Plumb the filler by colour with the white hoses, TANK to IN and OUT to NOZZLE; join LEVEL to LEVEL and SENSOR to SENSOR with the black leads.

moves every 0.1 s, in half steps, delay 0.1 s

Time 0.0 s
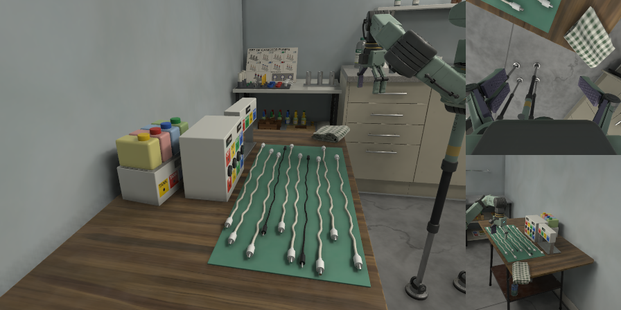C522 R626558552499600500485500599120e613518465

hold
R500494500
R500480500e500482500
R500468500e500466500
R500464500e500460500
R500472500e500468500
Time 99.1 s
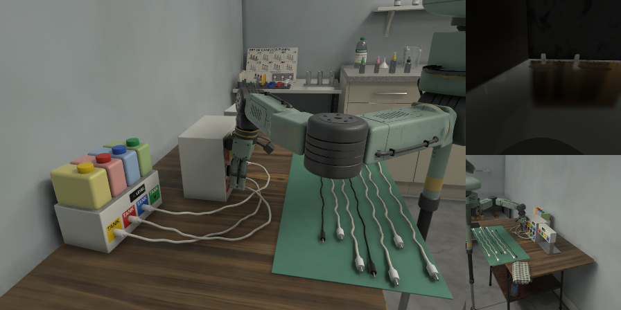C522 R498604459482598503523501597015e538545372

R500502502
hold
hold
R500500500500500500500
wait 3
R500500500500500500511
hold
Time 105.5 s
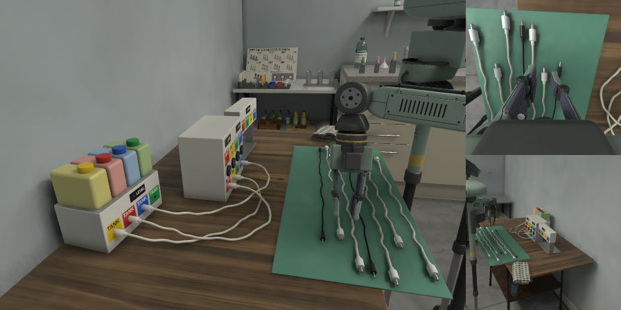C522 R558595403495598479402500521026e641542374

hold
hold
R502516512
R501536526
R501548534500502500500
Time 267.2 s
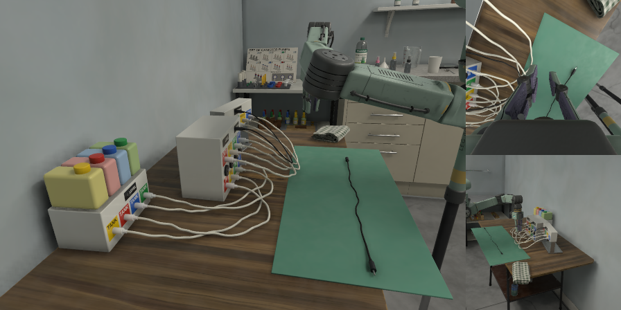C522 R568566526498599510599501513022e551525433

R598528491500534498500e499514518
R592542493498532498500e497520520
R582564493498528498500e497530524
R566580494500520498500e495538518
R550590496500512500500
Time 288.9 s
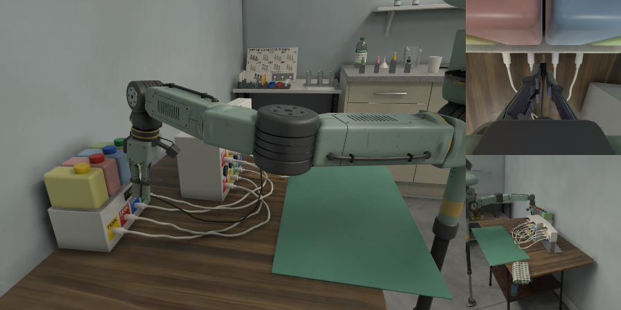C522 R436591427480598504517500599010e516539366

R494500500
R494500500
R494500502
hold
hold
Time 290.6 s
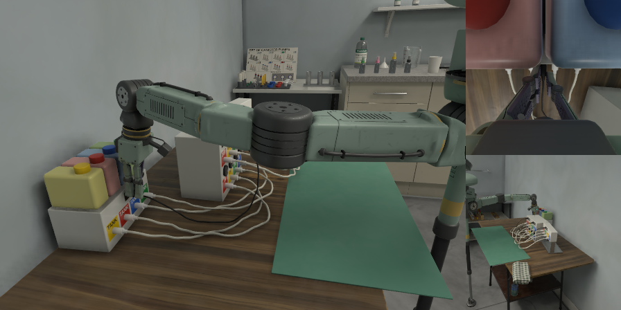C522 R432590428482598504518499598000e515539372

R504508498
R504506498
R504506498
hold
hold
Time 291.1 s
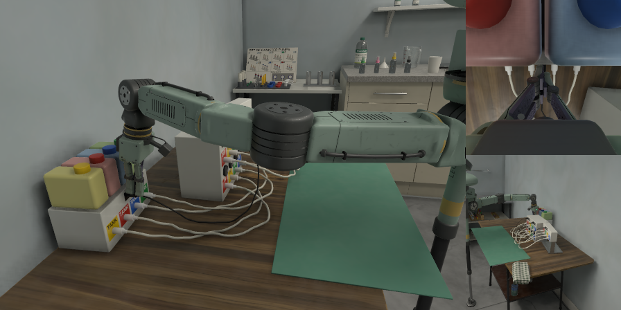C522 R432590428480598504518500598000e516539370

R500500500500500500500
hold
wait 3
R516478495
R531460483504502502500
R521464459512504512500
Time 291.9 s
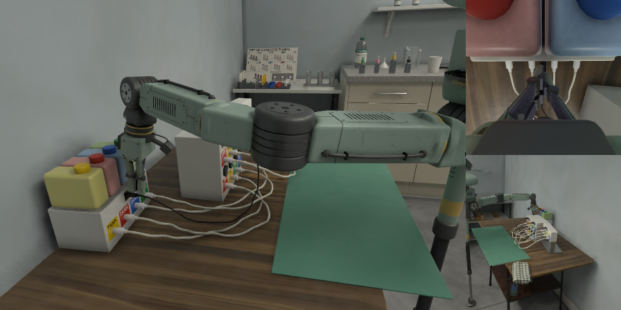C522 R435586427479598505519499598000e517537365

R502484436519508521500
R489496426525510523500e540526381
R485498425525510525500
R485498427525510525500
R485500427525512523500
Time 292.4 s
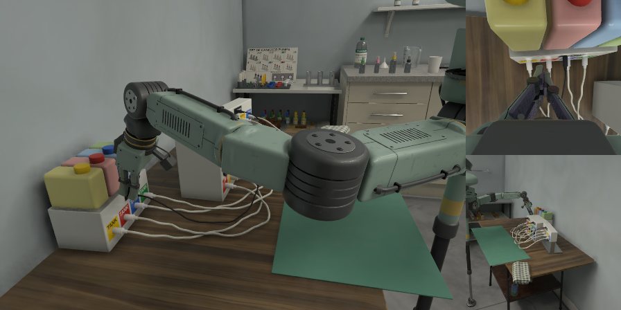C522 R434583408461588527529484595000e527545336

R483500423525510525500e557556422
R483500427525510525500
R472506431525510525500
R456512444523510523500
R433526472515506517500
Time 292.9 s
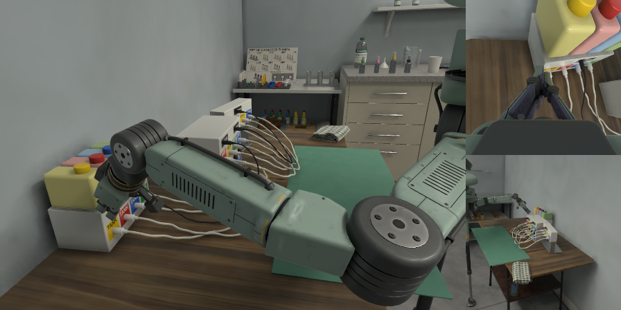C522 R428584391448571548541472587000e539559323

R418536501508502510500e460520551
R419536523e448502566
R423532527500500502500e447494574
R437524526
R447518522
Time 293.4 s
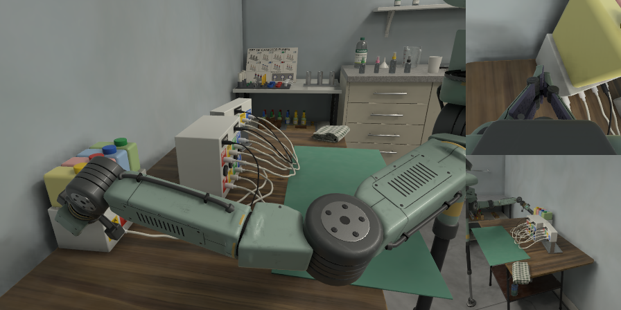C522 R408592393445564553546470584000e530565336

R453516522
R461512519
R478506511
hold
R500498502
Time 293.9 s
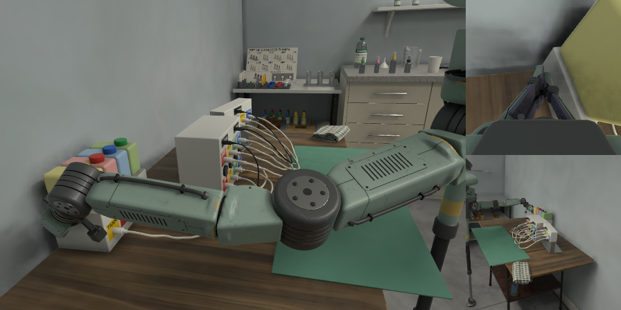C522 R398596396444564553546470584000e522562351

hold
R500500504
R502500510
R503500516
R503500518
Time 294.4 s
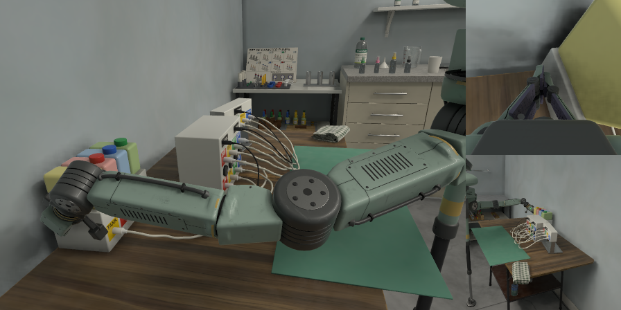C522 R399595398444564553545470584000e522562351

R503500518
R505500518
R507500522
R509500526
R511500532
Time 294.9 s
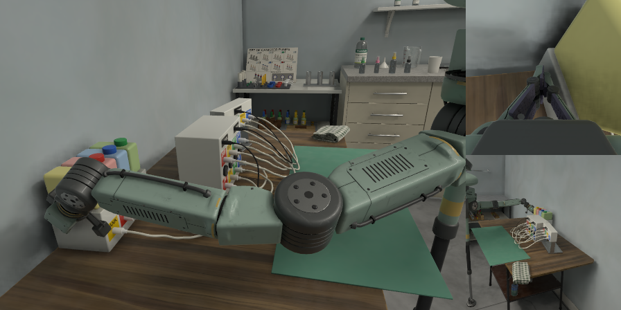C522 R399595399443564551544471585000e522563350

R513500538
R514500545
R516500551
R518500555e498500504
R520500561
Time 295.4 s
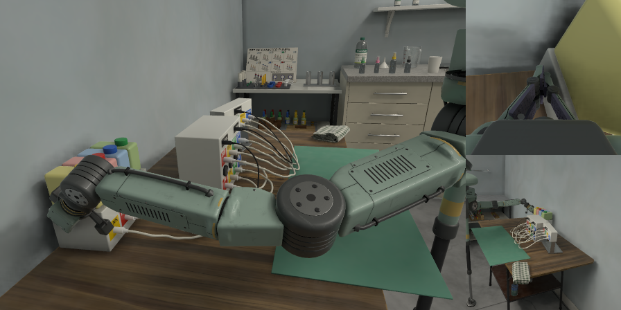C522 R399595400442565549543473586000e523563349

R522500569
R521500575
R523500581
R525500587
R525502591
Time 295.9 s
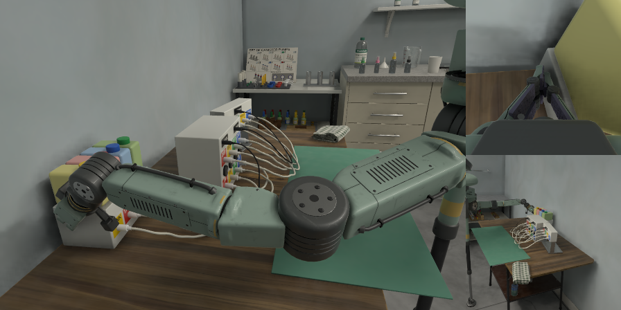C522 R401595402441565548541474587000e524563347

R525502595
R525500595
R527500595
R525500593
R500498500500500500500 B500500501
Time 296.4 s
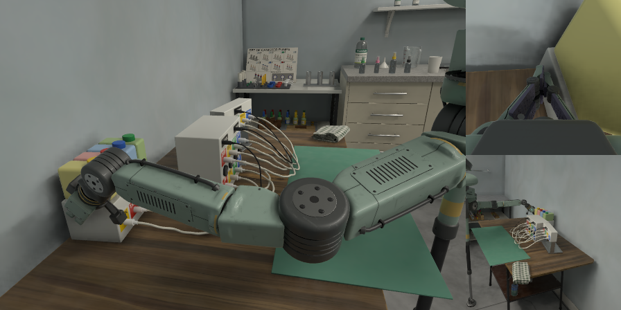C522 R403595408441565547541474587000e524563347

hold
hold
hold
hold
R500500496
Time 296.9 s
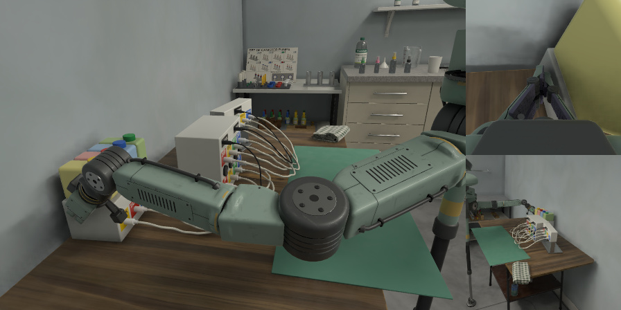C522 R403595408440565547541474587000e524563347

R496500492502502500500
R486506492508508496500
R480512499514512494500
R488510508512510496500
R500502514
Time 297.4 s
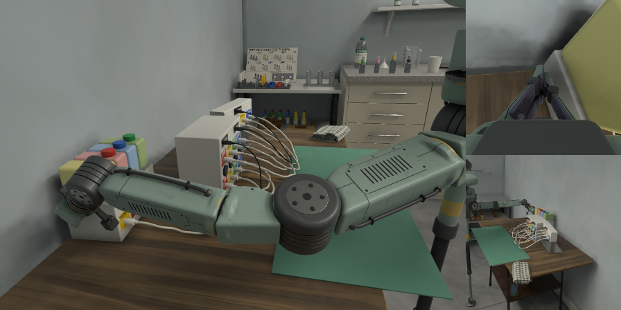C522 R400597407445563555545467583000e522564351

R504496512
R504494512
R504496512
R505494518
R507490522
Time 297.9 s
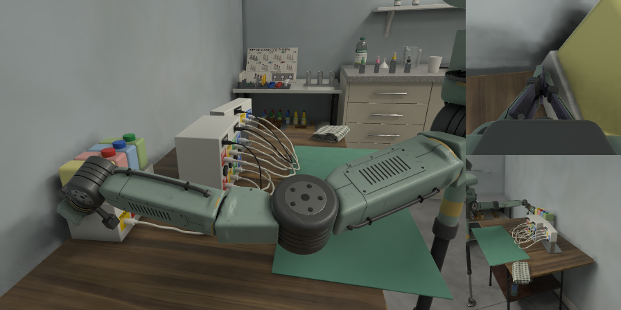C522 R401596409445563555545467583000e522565352

R511490526
R513488532
R515486537
R517486543
R516486547
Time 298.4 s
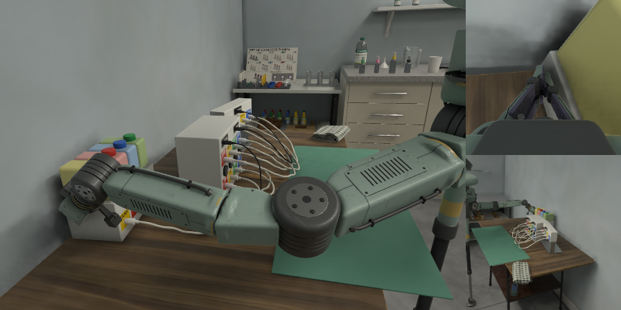C522 R401596409444564553544468584000e522565351

R516486551
R516486555e496496508
R518488557
R520488559
R520488563
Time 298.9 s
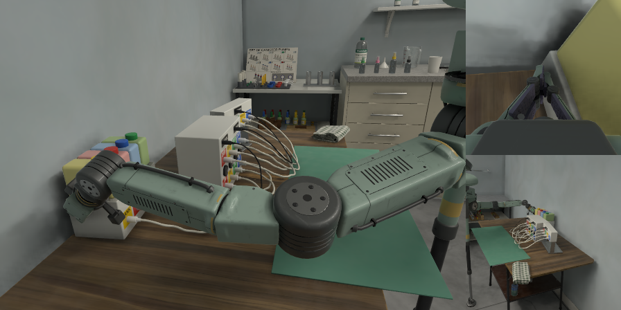C522 R402596411443564552543469585000e522564350

R522488565
R522488567
R522488569
R522488571
R524488571
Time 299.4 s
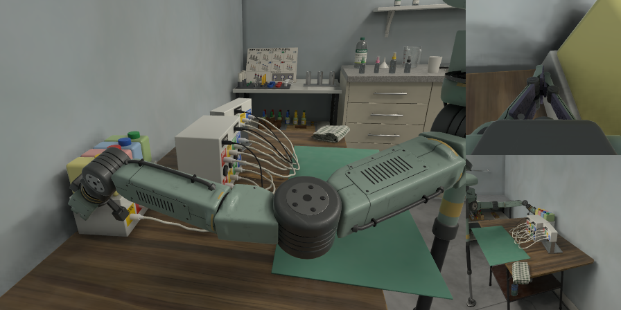C522 R403596414443564551543470585000e522564350

R524488571
R524488571
R522488567
hold
hold
